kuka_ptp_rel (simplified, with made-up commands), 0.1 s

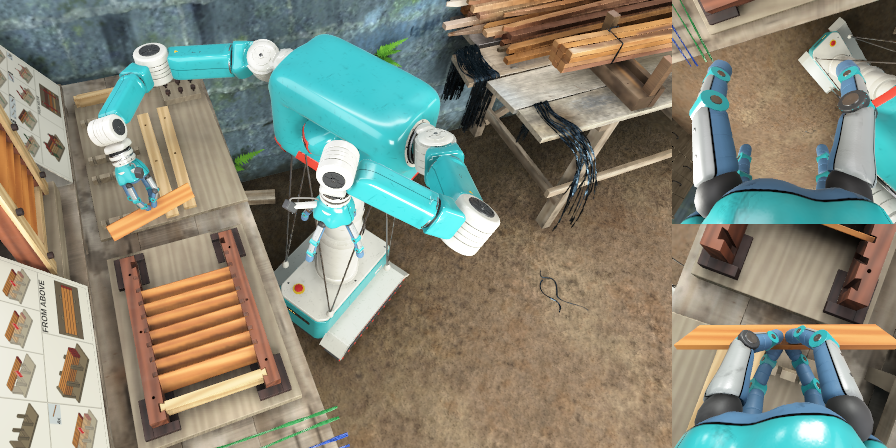R joints 59 68 -49 91 110 -71 85, 520 -277 124, 11 56 -82, 59 -71 -40, 8, tips 0 -10 123, 11 0 122, 0 11 123, -11 0 124. L joints 101 64 -56 99 -66 113 -25, 415 236 343, 0 0 -100, 0 -100 0, 126, tips 0 73 123, 73 0 123, 0 -73 123, -73 0 123. Torso joints 385. Base. Camera 943 583 1253, -49 -32 -81, -61 79 6

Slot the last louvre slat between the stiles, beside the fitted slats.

R: PTP_REL {A1 0.17, A2 -1.66, A3 -0.83, A4 2.41, A5 -3.77, A6 4.62, A7 7.72}
R: GRIP(0.0)
